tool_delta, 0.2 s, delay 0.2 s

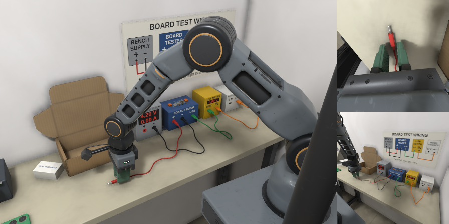R -144 598 618, -7 100 -4, -46 0 89, 21. Base. Camera 623, 0 51 86, 100 0 0

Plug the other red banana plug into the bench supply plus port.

R497500512500500501479 B500500500
